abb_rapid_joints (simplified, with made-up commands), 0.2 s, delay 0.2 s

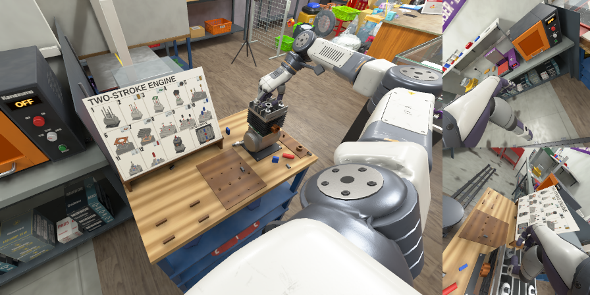R joints 55 87 -58 65 128 -85 -89, 425 -602 254, 1 2 -100, 44 90 2, 13, tips 17 27 107, 18 67 108, 7 44 74, -10 40 65, -22 40 59. L joints -7 88 55 110 93 -100 19, 394 467 515, 0 0 -100, -100 0 0, 96, tips 15 12 123, 21 -106 124, 4 -106 125, -13 -107 122, -28 -104 102. Torso joints 774. Base. Head -44 47. Camera 107 -55 685, 49 -48 -73, -70 -72 0
T_ROB_R: MoveAbsJ [55.4,87.3,-58.1,65.0,128.1,-85.3,-89.1], v10, fine, tool0;
T_ROB_R: g_MoveTo 12.9;
T_ROB_R: Set_thumb [17.3,27.3,106.6];
T_ROB_R: Set_index [17.9,66.6,108.3];
T_ROB_R: Set_middle [6.6,43.7,73.6];
T_ROB_R: Set_ring [-9.5,39.7,64.9];
T_ROB_R: Set_little [-21.7,39.6,59.2];
T_ROB_L: MoveAbsJ [-6.9,88.4,54.6,109.9,92.6,-100.4,18.9], v10, fine, tool0;
T_ROB_L: g_MoveTo 96.0;
T_ROB_L: Set_thumb [15.0,12.0,123.1];
T_ROB_L: Set_index [21.1,-105.6,124.2];
T_ROB_L: Set_middle [4.0,-106.2,125.3];
T_ROB_L: Set_ring [-12.6,-106.9,121.5];
T_ROB_L: Set_little [-28.2,-104.4,102.2];
Set_torso [774.1];
Set_base [0.0,0.0,0.0];
Set_head [-44.1,46.9];

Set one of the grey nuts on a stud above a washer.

T_ROB_R: MoveAbsJ [55.7,88.0,-57.8,66.0,128.2,-85.6,-88.2], v20, fine, tool0;
T_ROB_R: g_MoveTo 12.8;
T_ROB_R: Set_thumb [17.2,27.0,106.8];
T_ROB_R: Set_index [18.3,66.9,108.3];
T_ROB_R: Set_middle [6.6,43.8,72.9];
T_ROB_R: Set_ring [-9.5,39.9,64.9];
T_ROB_R: Set_little [-21.3,39.6,58.5];
